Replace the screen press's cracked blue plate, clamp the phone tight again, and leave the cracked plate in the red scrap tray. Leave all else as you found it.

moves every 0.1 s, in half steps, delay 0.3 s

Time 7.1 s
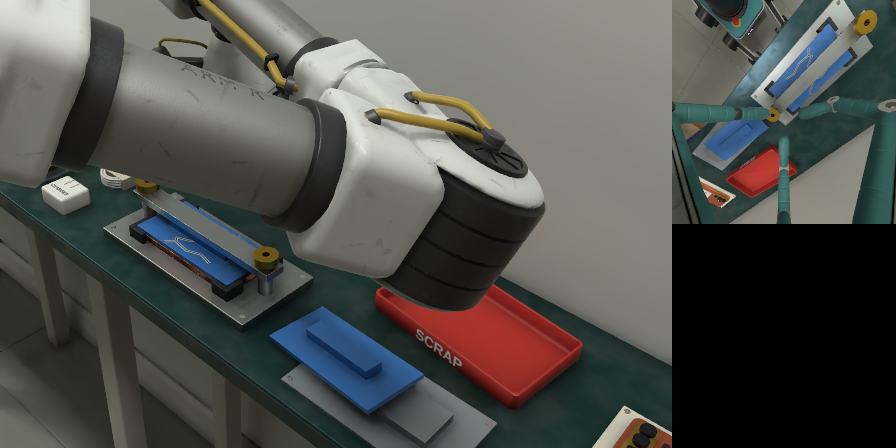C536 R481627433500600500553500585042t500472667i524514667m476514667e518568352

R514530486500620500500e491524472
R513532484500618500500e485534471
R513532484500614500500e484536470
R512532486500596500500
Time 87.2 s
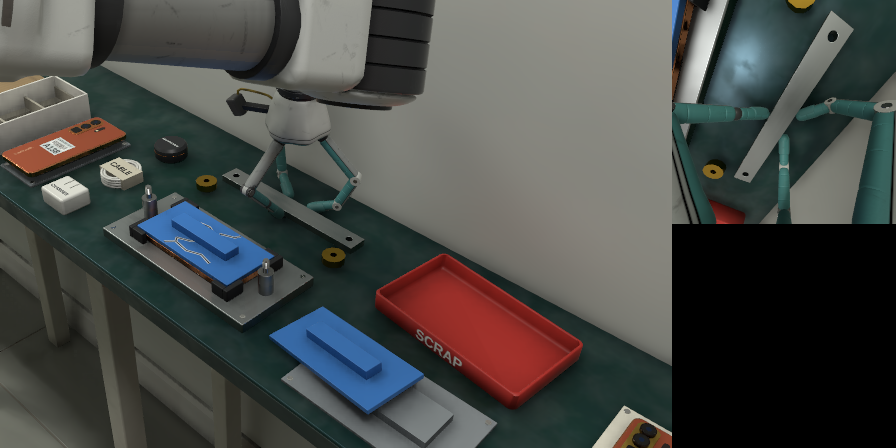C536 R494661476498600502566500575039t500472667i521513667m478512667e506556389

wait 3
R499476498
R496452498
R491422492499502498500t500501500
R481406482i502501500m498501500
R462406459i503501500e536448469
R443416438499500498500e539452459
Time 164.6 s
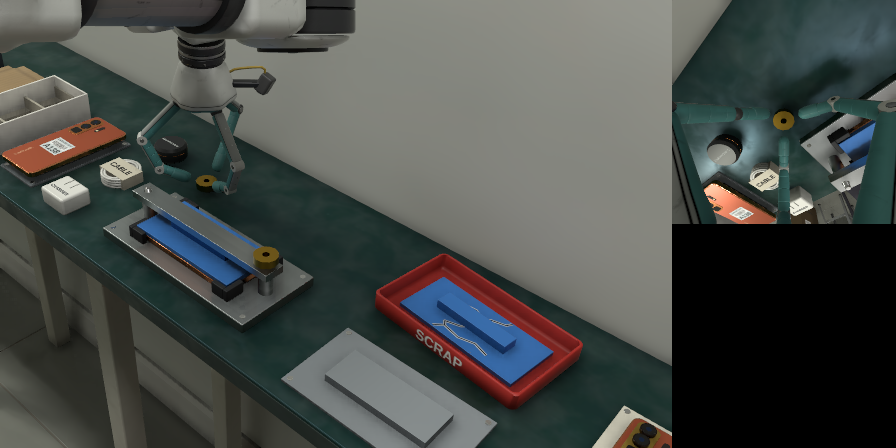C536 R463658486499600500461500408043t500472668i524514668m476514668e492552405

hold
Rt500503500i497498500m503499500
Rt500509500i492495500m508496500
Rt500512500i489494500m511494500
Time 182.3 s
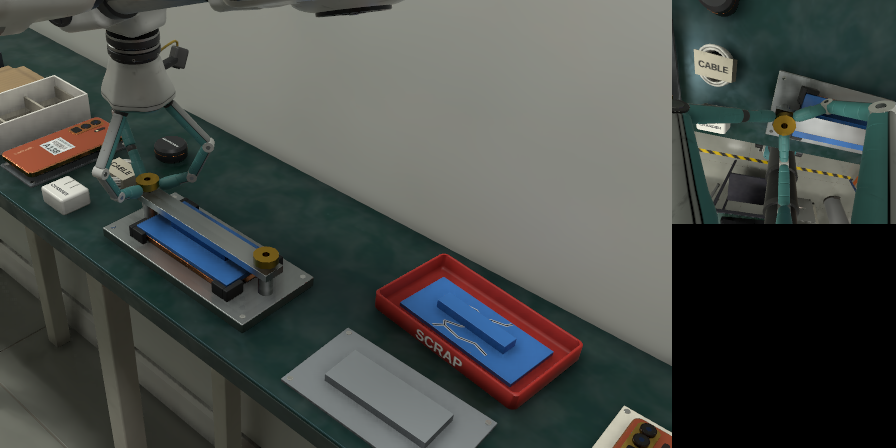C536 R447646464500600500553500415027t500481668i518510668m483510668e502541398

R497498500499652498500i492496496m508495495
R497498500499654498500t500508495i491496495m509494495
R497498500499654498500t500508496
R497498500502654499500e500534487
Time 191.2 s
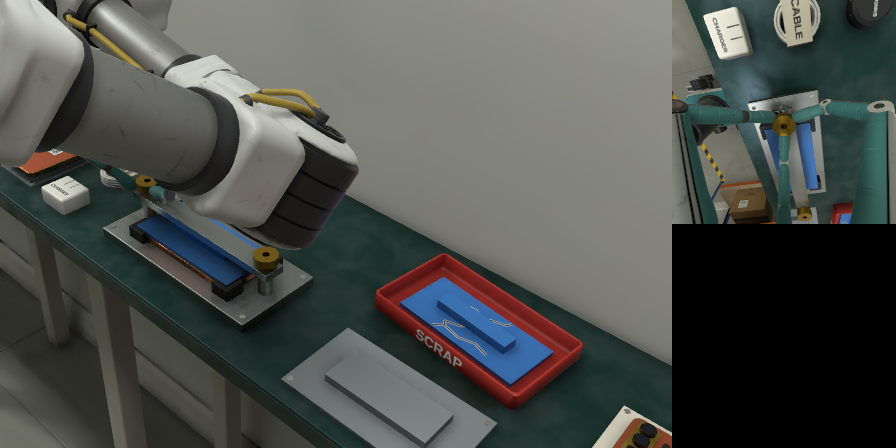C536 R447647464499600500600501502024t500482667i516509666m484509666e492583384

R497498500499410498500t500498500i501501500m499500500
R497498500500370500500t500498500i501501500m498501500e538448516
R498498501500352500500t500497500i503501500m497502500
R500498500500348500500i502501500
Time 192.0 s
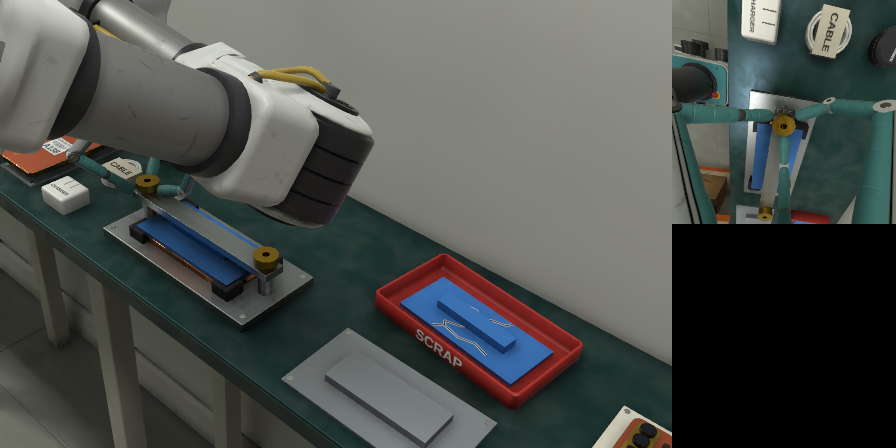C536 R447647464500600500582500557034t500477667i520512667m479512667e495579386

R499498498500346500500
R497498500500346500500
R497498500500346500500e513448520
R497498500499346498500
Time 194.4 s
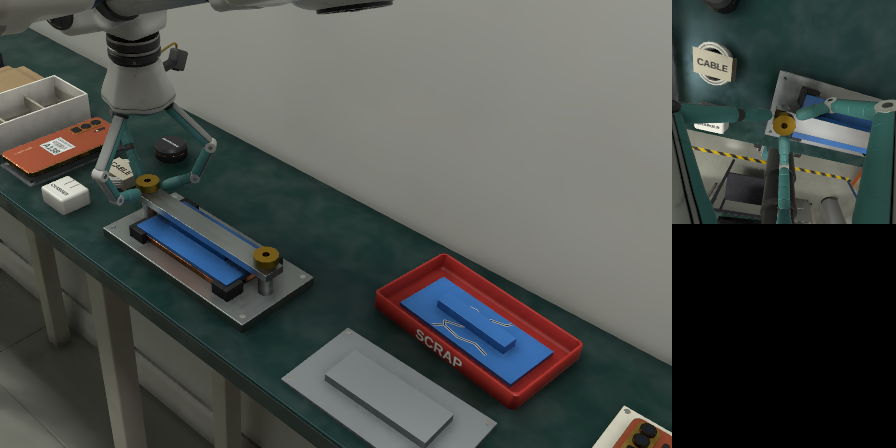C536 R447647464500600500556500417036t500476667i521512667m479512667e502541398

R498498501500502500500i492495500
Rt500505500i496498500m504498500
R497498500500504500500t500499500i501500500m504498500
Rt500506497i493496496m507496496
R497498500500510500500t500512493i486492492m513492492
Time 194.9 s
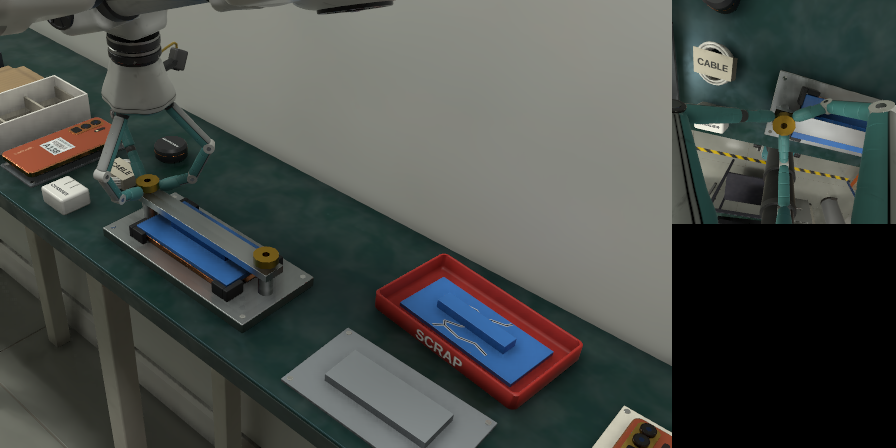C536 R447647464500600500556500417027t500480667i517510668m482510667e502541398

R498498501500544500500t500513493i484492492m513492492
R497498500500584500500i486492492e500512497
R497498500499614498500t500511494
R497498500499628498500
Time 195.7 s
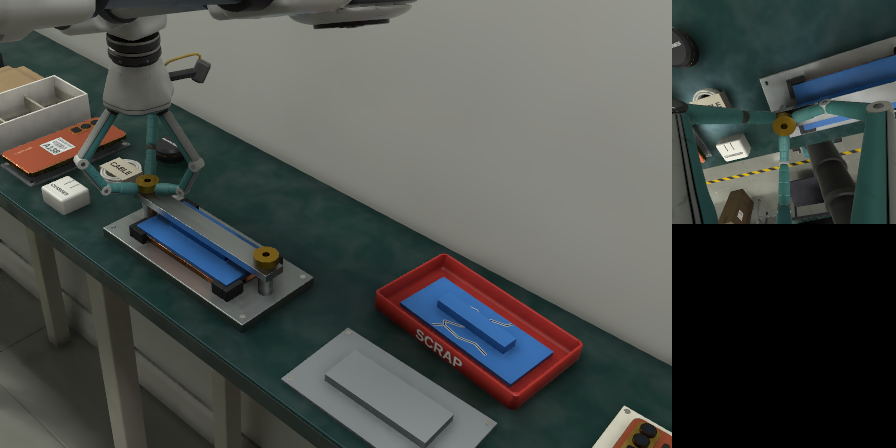C536 R447647464500600500495500400023t500482666i516509666m484509666e503544397

R497498500500634500500
R497496500499632498500
R497496500499632498500
R497496500500634500500
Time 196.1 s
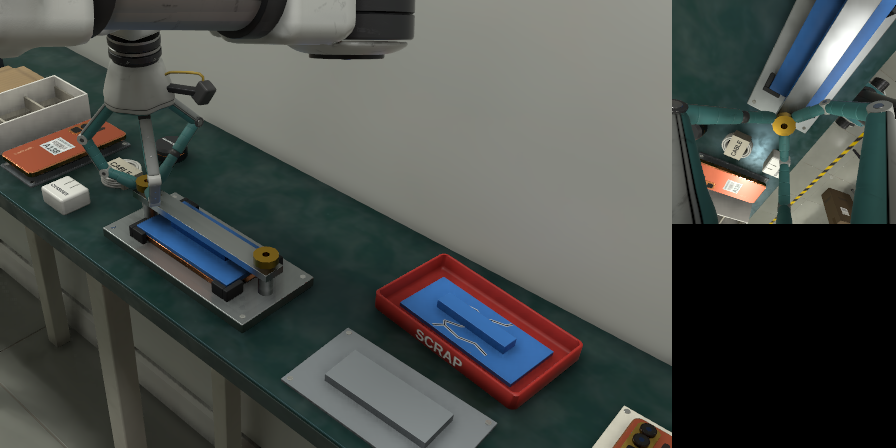C536 R447647464500600500428500431023t500482666i516509666m484509666e503549395

R497496500500634500500e499532488
R497496500500634500500
R497496500500634500500
R497496500499630498500
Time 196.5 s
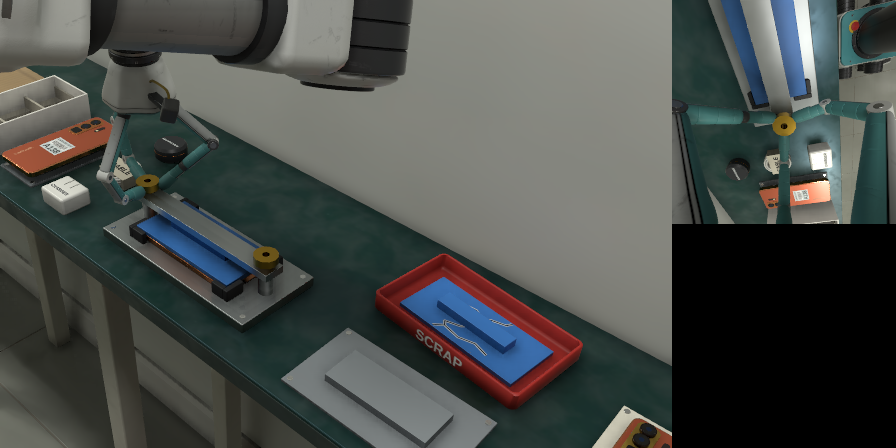C536 R447647464500600500400500499023t500482666i516509666m484509666e503554394

R497496500499612498500
R497496500499590498500
R497496500500572500500e497516492
R497496500502564499500
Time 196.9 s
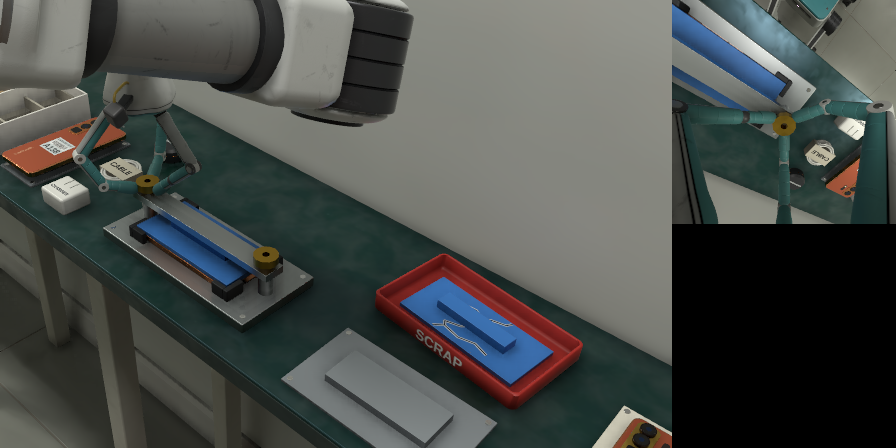C536 R447647464500600500425500566023t500482666i516509666m484509666e502560391

R497496500502562499500
R497496500500562500500
R497496500500562500500
R498496501500562500500t500510495i486493492
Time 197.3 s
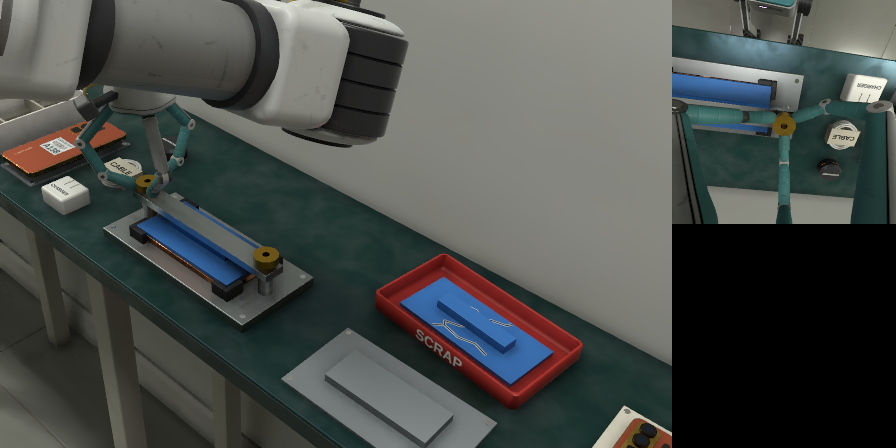C536 R447647464500600500460500591023t500482666i516509666m484509666e501564390

R497496500500562500500
R497496500500562500500e495514497
R497496500500562500500
R498496501500560500500
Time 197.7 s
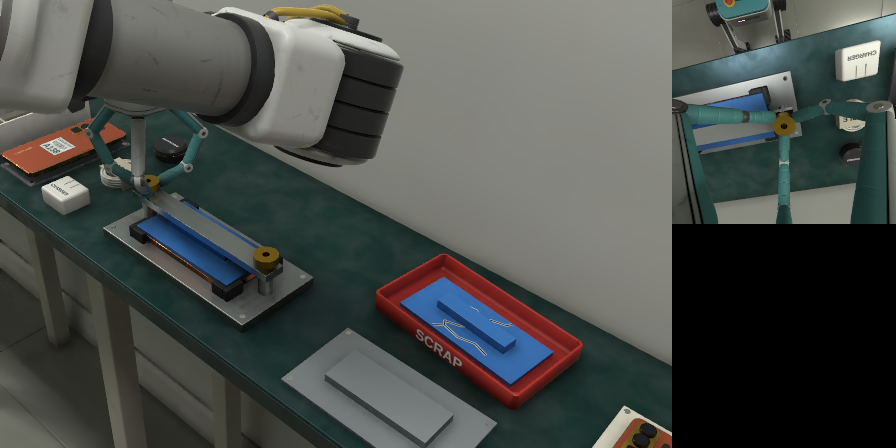C536 R447647464499600500494500600023t500482666i516509666m484509666e500567389

R497496500499560498500
R497496500499562498500
R497496500500562500500
R497496500500562500500
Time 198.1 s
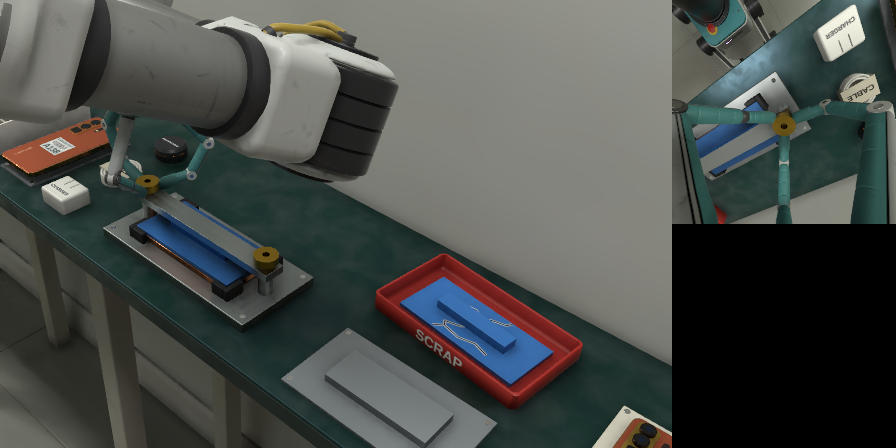C536 R447647464499600500528500596023t500482666i516509666m484509666e499570388

R497496500500562500500
R497496500500562500500e493516495
R498496501500562500500
R497496500500560500500t500512494i484492491m515490491
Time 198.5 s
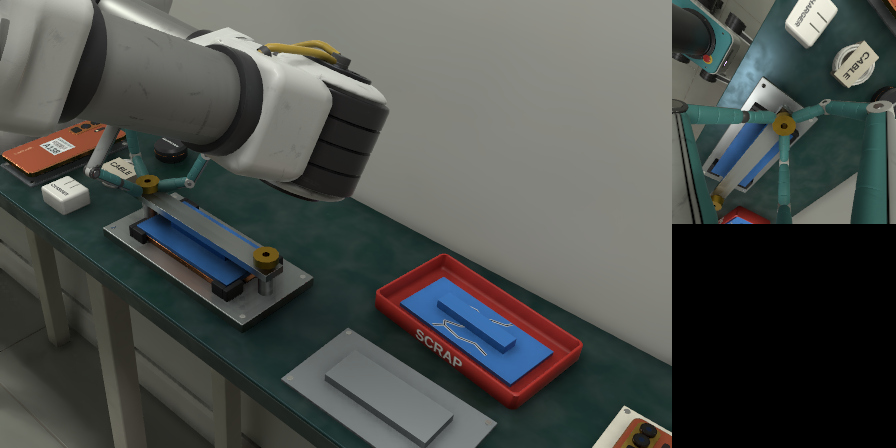C536 R447647464499600500559500581023t500482666i516509666m485509666e498574387

R497496500500560500500t500514493i481491489m516489489
R497496500500560500500t500515492i479490488m518487488
R498496501499550498500t500515491m517487488
R498496501499538498500
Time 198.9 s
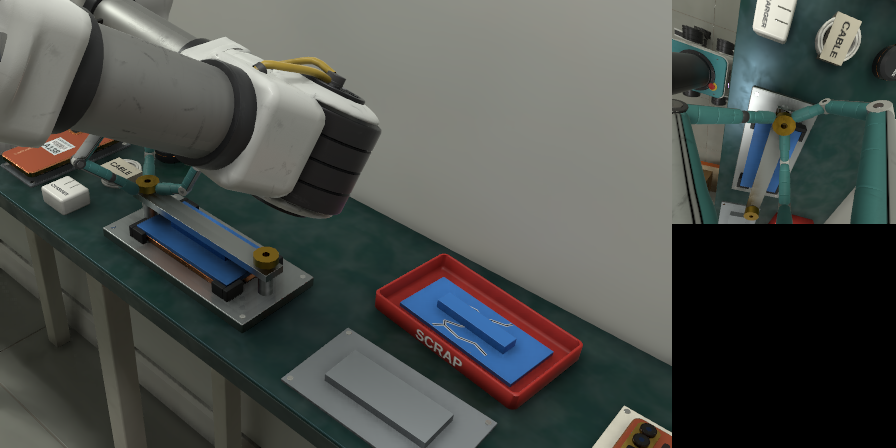C536 R447647464499600500583501556023t500482666i516508666m485510666e496577386

R497496502500528500500i478492488
R497498500500498500500
hold
Rm515485489
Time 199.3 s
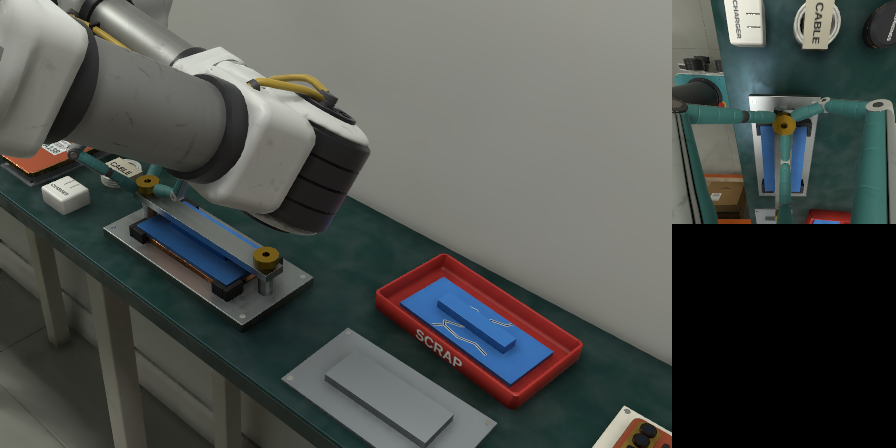C536 R447647464499600500595501532023t500482666i517507666m486510666e494580385

hold
hold
R497498500500516500500
R497498500500530500500
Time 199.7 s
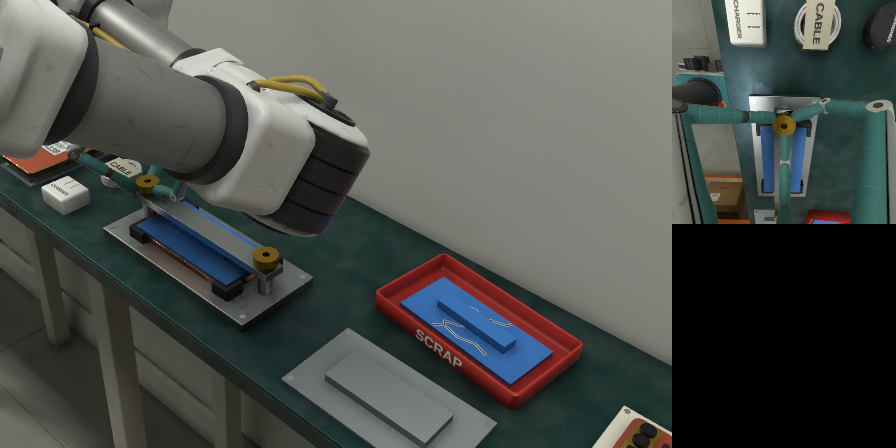C536 R447648464499600500594501535023t500482666i517508666m486510666e494581385

R497498500500544500500
R497498500500546500500t500515492i477493488
R497498500500536500500
hold
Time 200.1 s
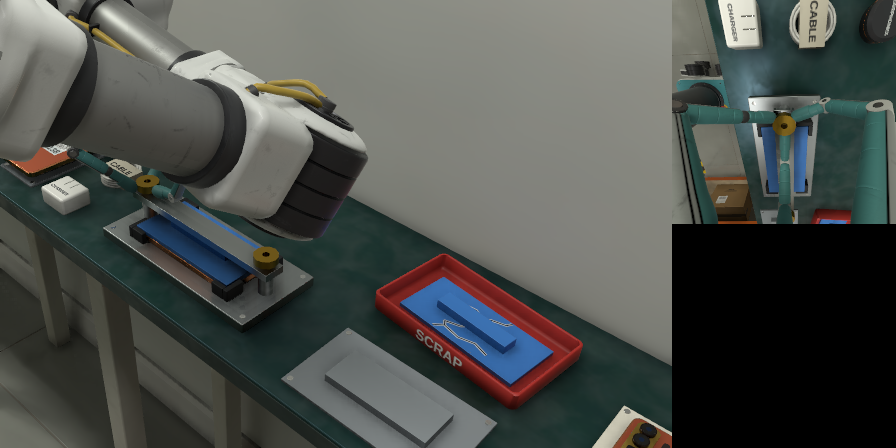C536 R447648463499600500597501526023t500482666i517507666m486510666e494581384

Rm515483489
hold
Ri478496488m515482488
hold
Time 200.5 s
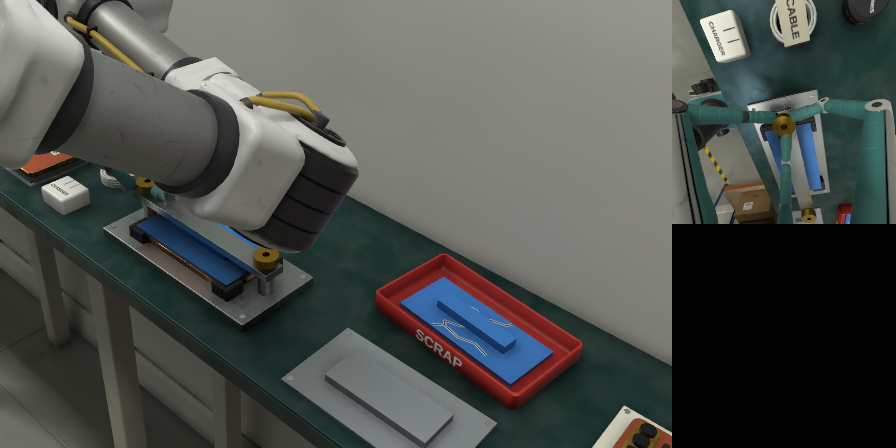C536 R447648464499600500600501508023t500482666i516506666m486512666e492584384

R498498497499504498500
R498498497499512498500i477497488m514481488
R498498497500520500500
R498498497500524500500e499504496
R498498497500520500500
R498498497502514499500i477498488m514479488
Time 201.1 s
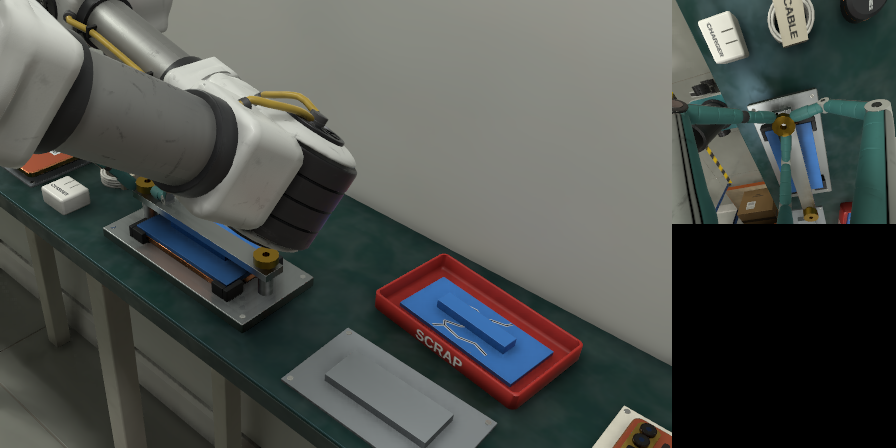C536 R447648464499600500600501506023t500482666i516506666m486512666e492584384

Ri480493489
hold
R498498497500502500500m517487488
hold
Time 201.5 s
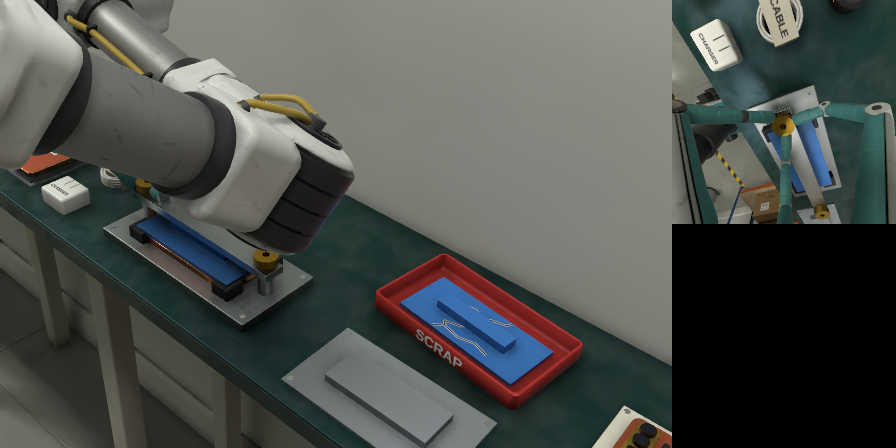C536 R447648464499600500600501495023t500482666i513510665m486511666e491585384

Rt500512494i485493492m514490492
Rt500504498i494497498m505496498
Rt500499500i499500500m500500501
Rt500499500i500501500m499500500
Rt500499500m498500500
Rt500498499i500501499m498500499
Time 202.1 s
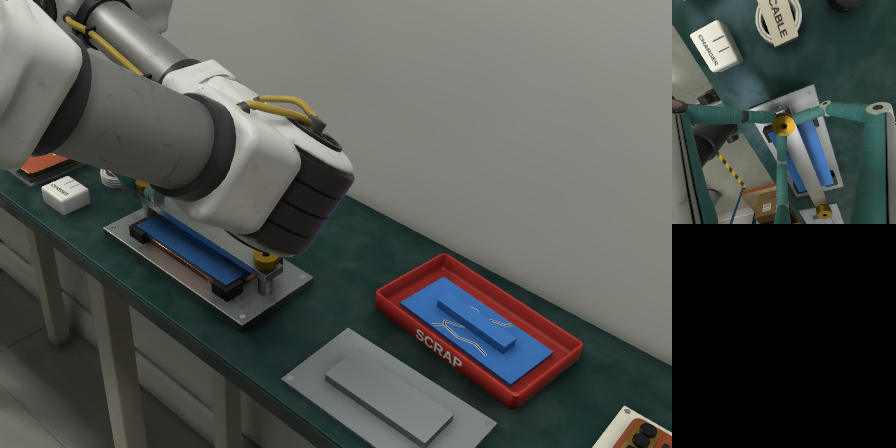C536 R447647464499600500600501494024t500482666i515511666m483506666e491585384

Rt500495500i504503500m495503500
Ri505502500m497504500
Rt500498501i505501501m498504501
Ri502499501m500503501
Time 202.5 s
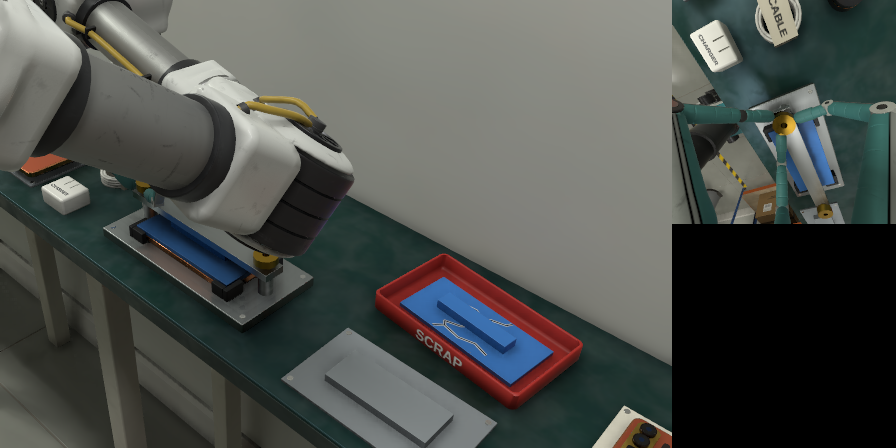C536 R447647463499600500600501494029t500478666i517512667m480507666e491585383

Rt500500501
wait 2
R497476500500498500500
R502454496500490500500
R522438480500462500500
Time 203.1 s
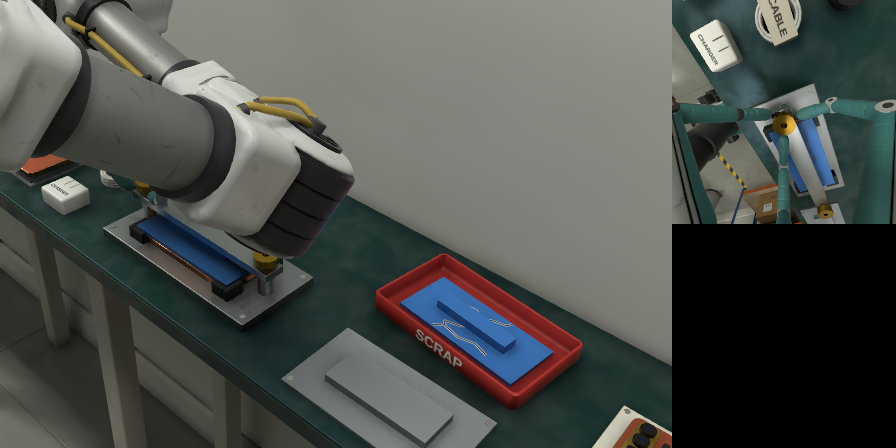C536 R447647463499600500600501494038t500475668i522513668m478512667e491585383

R548440457499432498500t500497500i502501500m498502500
R573456435500406500500i503501500e587444439
R591474418500392500500
R599488409500384500500t500499500
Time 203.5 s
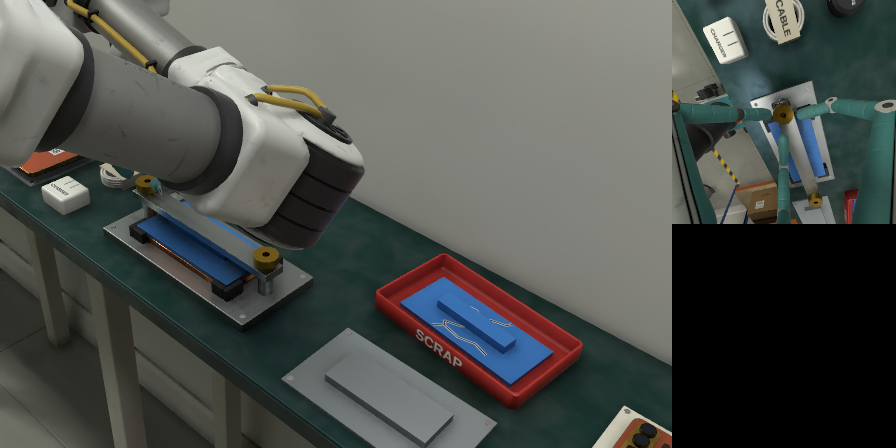C536 R449641462499600500600501505038t500475668i522513668m478512667e493583383

R599494406499382498500m499500500
R601496408499382498500
R599500409499382498500
R594506416499388498500
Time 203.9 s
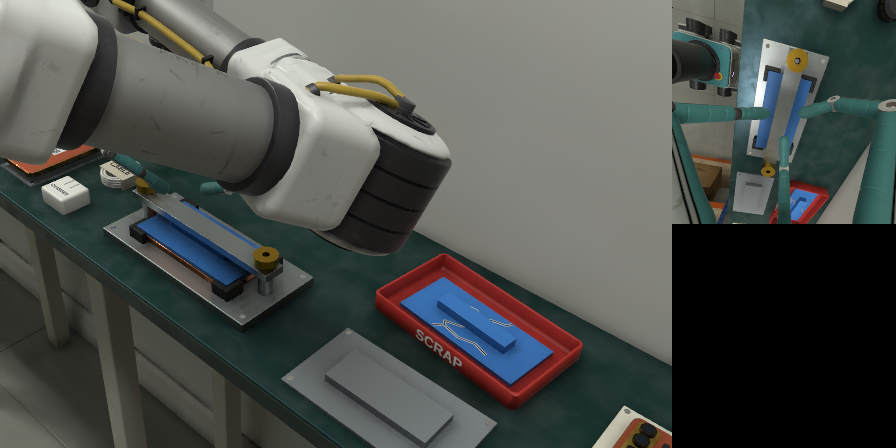C536 R464637449499600501580500560044t500472668i525514668m476514667e508574372

R583516424499398498500
R559534443499420498500
R536546464500442500500e511490453
R516548482498466501500
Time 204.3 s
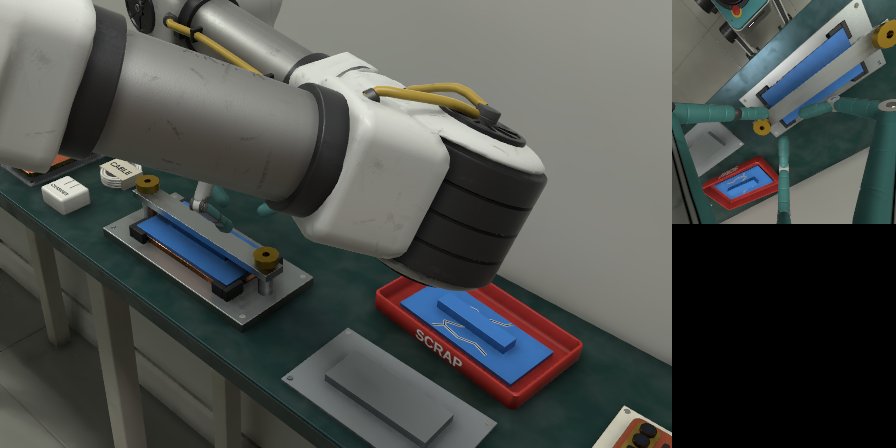C536 R481637435500600501527499596044t500472668i525514668m475514667e519566354

R506540495
R500526500499494498500
hold
hold
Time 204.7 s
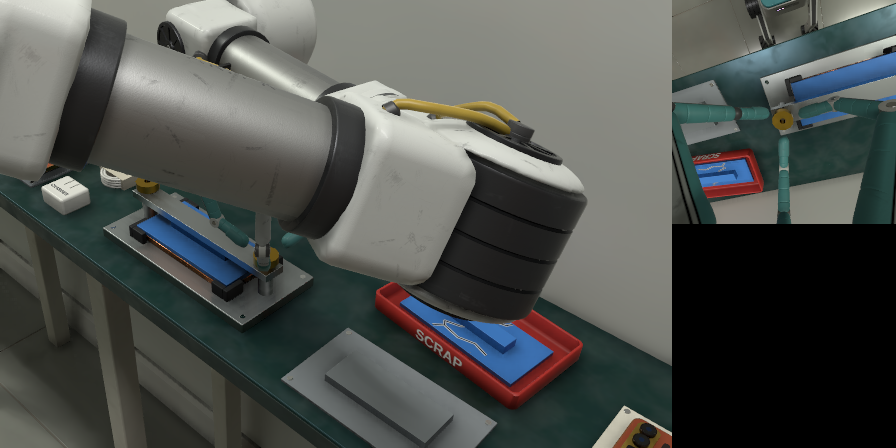C536 R487644428500600500495500600044t500472668i525514668m475514667e521564344

hold
hold
Rt500506500i495497500m505497500
R497498500500502500500t500511500i490495500m510495500
Rt500512500i489494500m510494500
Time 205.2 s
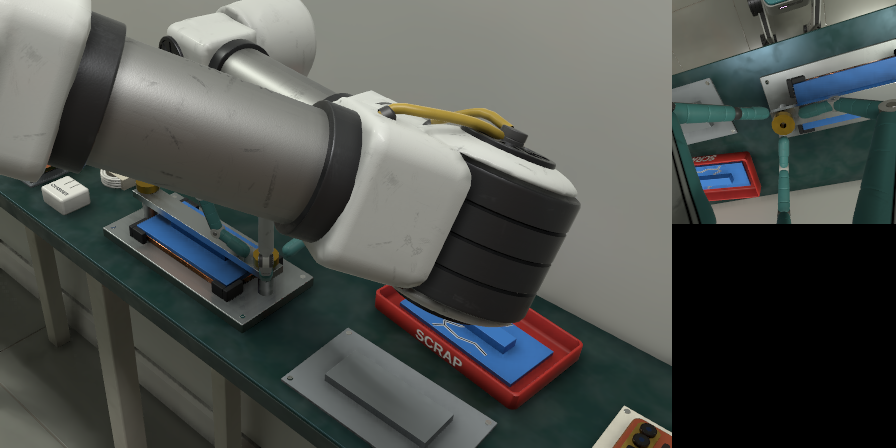C536 R487647429500600500494500600044t500472668i525514668m475514667e521565344

R497498500500504500500t500503498i496498498m503498498
Rt500506495i493496495m507496495
R497498500500504500500t500513490i485491489m515491489
Rt500516490i482489488m518489489
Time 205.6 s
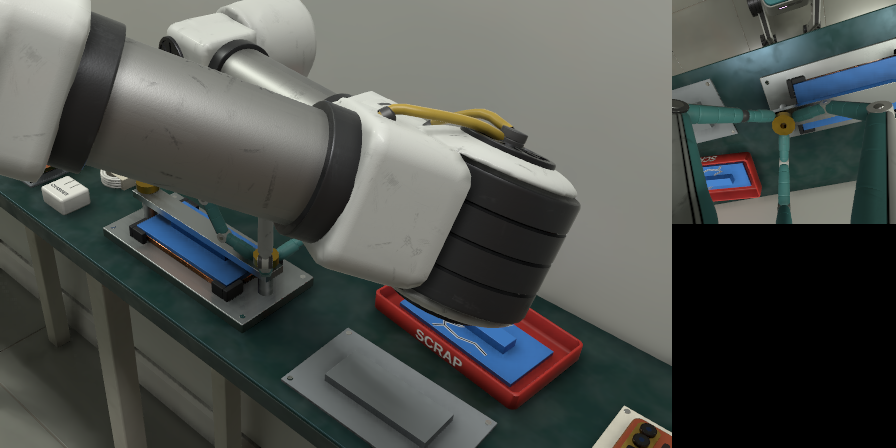C536 R487647428500600500495500600025t500481669i516510668m483510668e521565344

R497494500500506500500i483490489m517490490
R498494501500522500500t500514492
R498494501500540500500
R497494500502552499500
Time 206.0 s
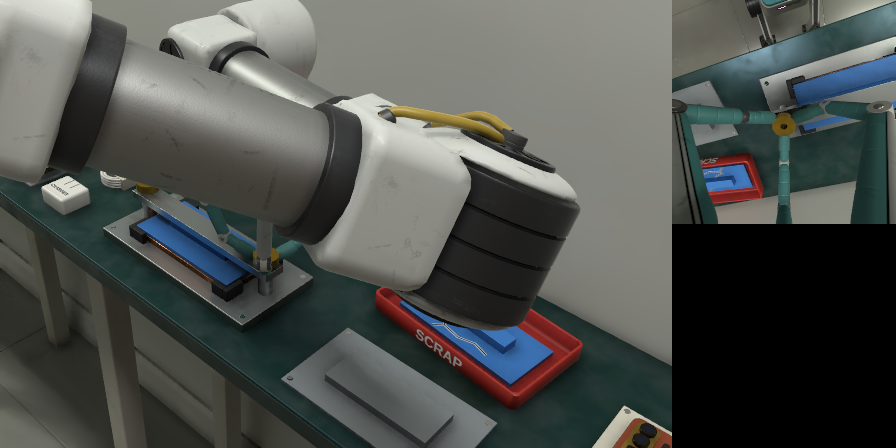C536 R487648428500600500497500600023t500482665i515509666m485509665e521565344

R497494500502558499500
R497494500500560500500
R497494500500560500500
R496494501500560500500
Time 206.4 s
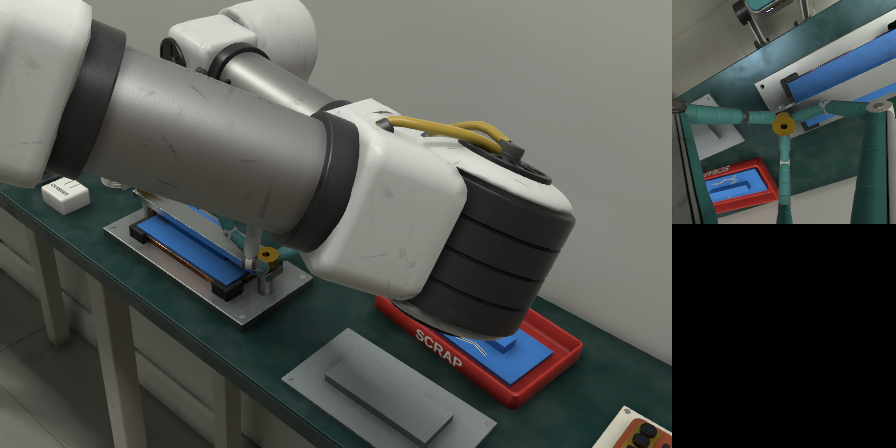C536 R487648428500600500518500598023t500482665i516508666m486510665e520567344

R496494501499560498500i481492489m514488490
R496494501499562498500e496508498
R497494502500562500500
R497494502500562500500
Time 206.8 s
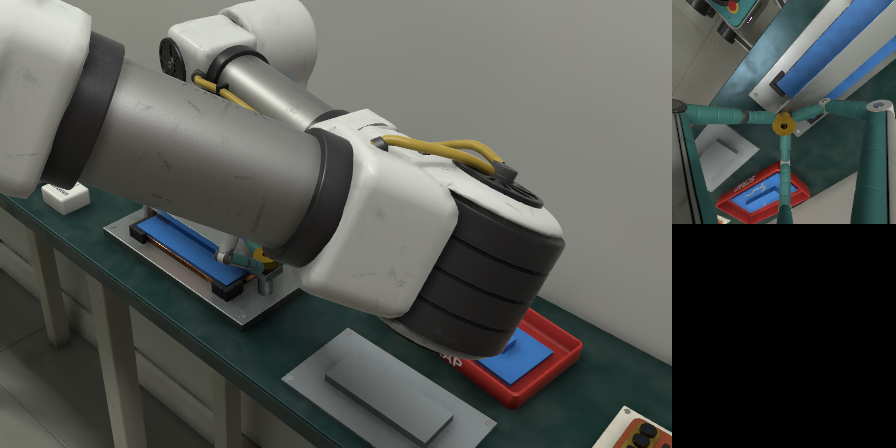C536 R487648428500600500549500587023t500482665i516508666m486511665e519569343

R498494501500560500500
R498494501500548500500
R497498500500482500500i480494489m513485490
hold
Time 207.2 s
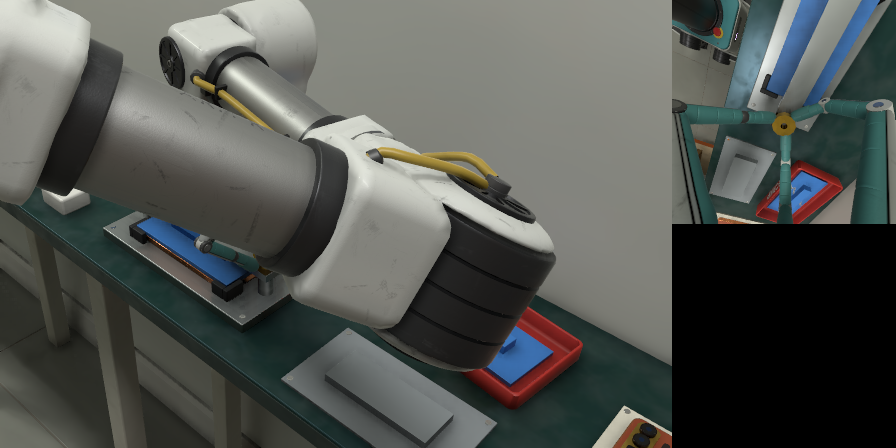C536 R487648428500600500576500565023t500482665i517507666m486511665e518571342

hold
hold
hold
R497496500499516498500
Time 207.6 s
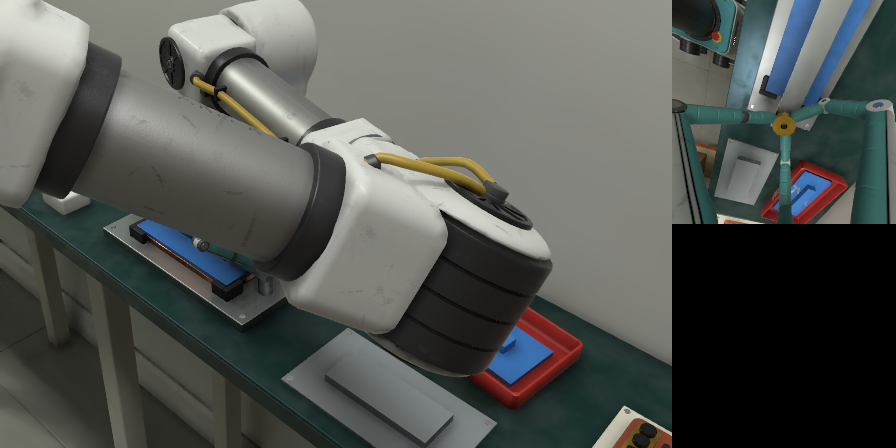C536 R487648428500600500575500566023t500482665i516508666m486510665e518572342

R497496500500532500500
R497496500500546500500t500514493i480494489m514485490
R497496500500546500500
R497498500500536500500
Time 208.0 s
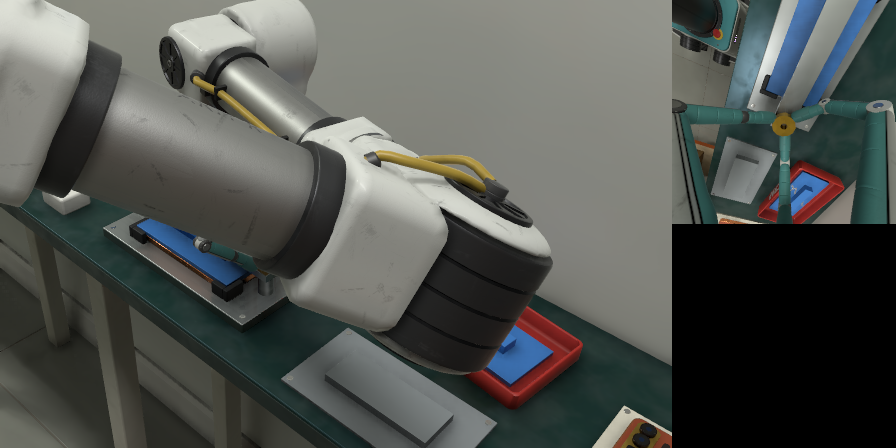C536 R487648428500600500576500565023t500482665i516508666m486510665e518572342

hold
Ri479496489m512483490
hold
Ri480497489m513481489
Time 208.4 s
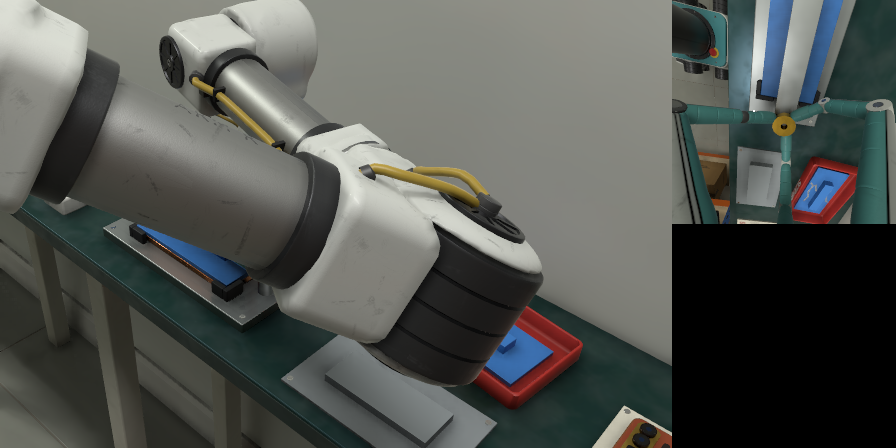C536 R487648428499600500589501546023t500482665i516506666m486512665e517574342

hold
R499496498500504500500
R498496497500512500500i480498490m512481489
R498496497500520500500e502498496
R498498497502524499500
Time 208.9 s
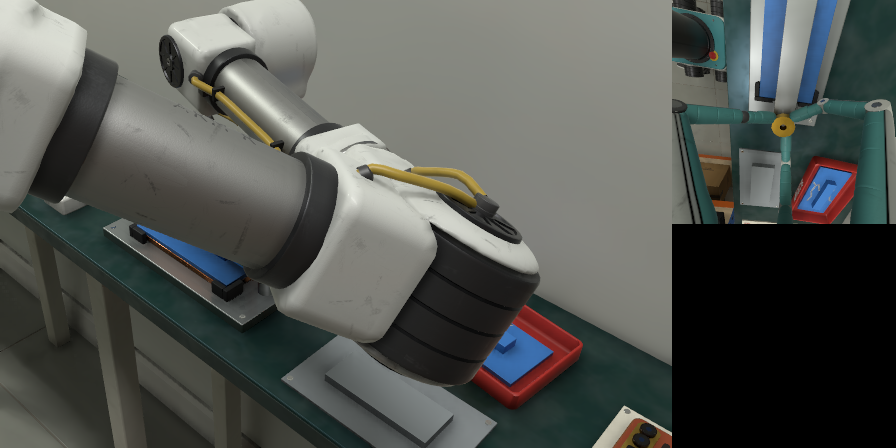C536 R487648429499600500589501545023t500482665i515506665m485512665e517574342

R498498497502522499500i480500490m512479489
hold
R499498496500508500500
hold
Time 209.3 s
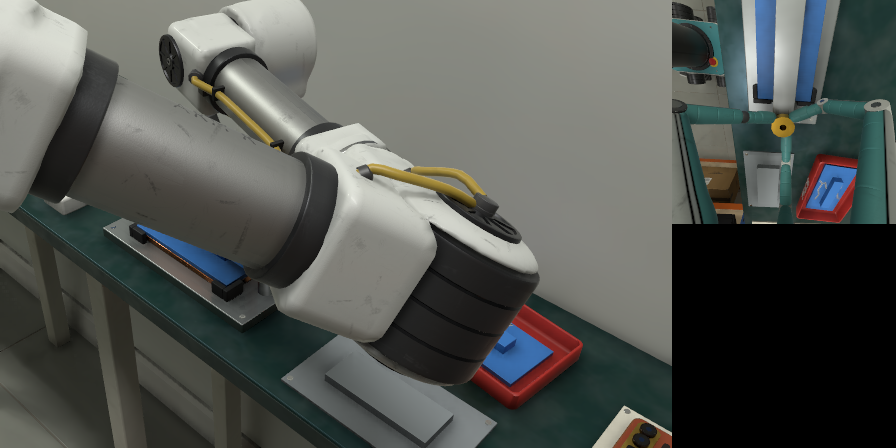C536 R487648429500600500593500537023t500482665i515506665m485512666e517574342

hold
Ri480501490m511478488
R497498500500500500500
hold
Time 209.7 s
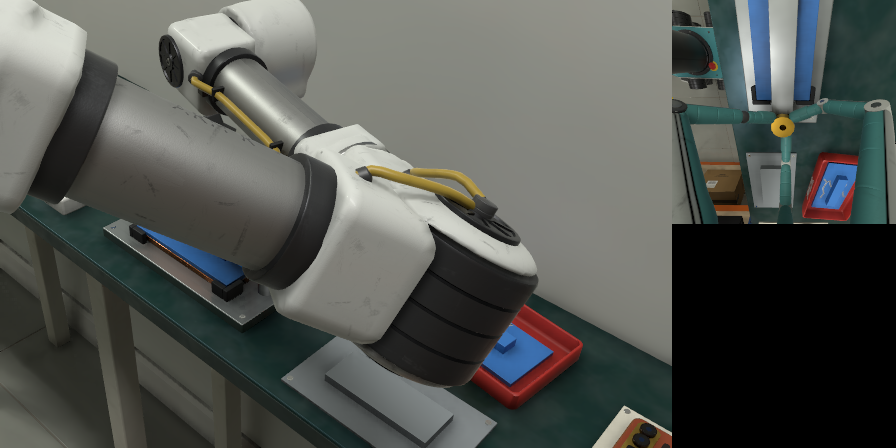C536 R487648429500600500594500533023t500482665i515506665m485512666e516575342

Rt500515492i485496491m511478488
hold
R497498500500500500500i486494492
hold
